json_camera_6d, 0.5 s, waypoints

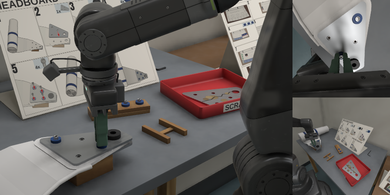R -88 78 953, -1 91 40, -25 -39 88, 9. Base. Camera 530, 1 -92 -40
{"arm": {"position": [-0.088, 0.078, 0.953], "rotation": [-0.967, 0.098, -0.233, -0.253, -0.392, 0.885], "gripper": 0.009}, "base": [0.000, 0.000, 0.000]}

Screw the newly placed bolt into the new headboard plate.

{"arm": {"position": [-0.088, 0.079, 0.953], "rotation": [-0.967, 0.098, -0.233, -0.253, -0.392, 0.885], "gripper": 0.031}, "base": [0.000, 0.000, 0.000]}
